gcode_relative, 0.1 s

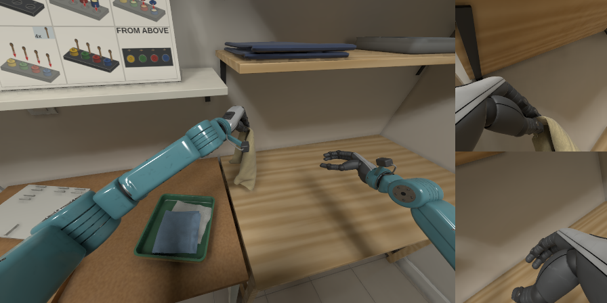R 496 -461 221, 68 60 -43, 66 -75 0, 45, tips 15 17 124, 21 77 125, 4 76 125. L 611 -177 331, 44 -54 -71, -68 32 -66, 0, tips 15 -40 126, 21 -51 126, 4 -48 124. Base. Head -12 38. Camera 161 -18 593, 77 -16 -62, -21 -98 0

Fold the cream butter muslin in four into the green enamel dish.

T1 G91 G1 X0.0 Y0.0 Z0.0 A0.0 B0.0 C0.0 S44.7
T2 G91 G1 X-15.2 Y-3.5 Z3.1 A0.7 B0.8 C1.2 S0.0
